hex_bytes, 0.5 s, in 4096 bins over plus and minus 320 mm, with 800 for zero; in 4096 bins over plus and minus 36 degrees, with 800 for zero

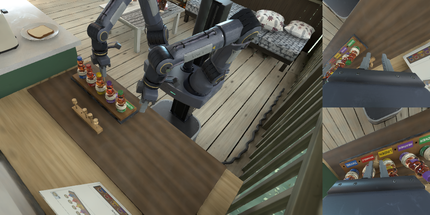R -214 673 778, 0 100 0, 55 0 -83, 18. L 2 577 498, -20 98 -2, 7 0 -100, 34. Base. Camera 1577, 10 75 65, 99 -13 0

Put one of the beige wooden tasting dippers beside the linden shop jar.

7F280381C800800800E47800800800800800800B20800800800
